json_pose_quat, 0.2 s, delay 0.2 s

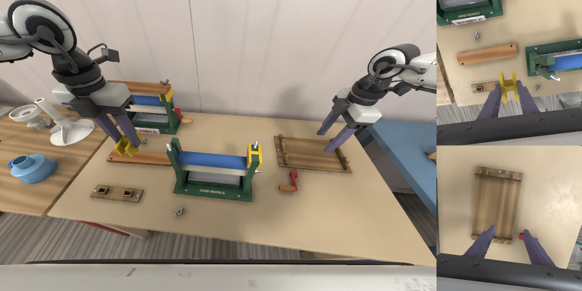R 490 -380 159, 0 0 -100, -99 11 0, 70. L 417 258 234, -1 1 -100, -11 -99 -1, 37. Base. Camera 146 0 549, 63 0 -77, 0 -100 0
{"right": {"position": [0.490, -0.380, 0.159], "rotation": [0.001, 0.665, -0.746, 0.001], "gripper": 0.070}, "left": {"position": [0.417, 0.258, 0.234], "rotation": [0.003, -0.999, 0.054, 0.003], "gripper": 0.037}, "base": [0.000, 0.000, 0.000]}

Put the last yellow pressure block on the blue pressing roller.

{"right": {"rotation": [0.001, 0.665, -0.747, 0.001]}, "left": {"position": [0.430, 0.173, 0.270], "rotation": [0.001, -0.998, 0.055, 0.002], "gripper": 0.000}}
